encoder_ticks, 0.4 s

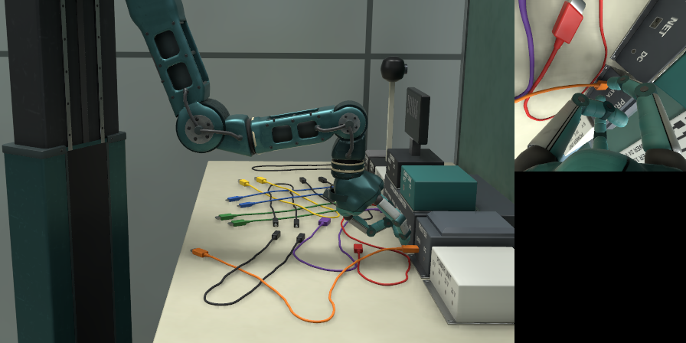R joints -25 13 88 0 -101 -10, 499 211 45, 53 37 -76, 63 44 64, 32, tips 0 30 107, 19 11 152, -19 11 152. Torso joints 791. Base. Camera 953 -1044 480, -50 83 -23, 86 52 1
1766,2198,3048,2047,900,1935,32,0,30,107,19,11,152,-19,11,152,791,0,0,2048

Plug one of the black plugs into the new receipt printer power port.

1789,2100,3221,2046,826,1596,32,0,29,106,19,11,152,-19,11,152,791,0,0,2048
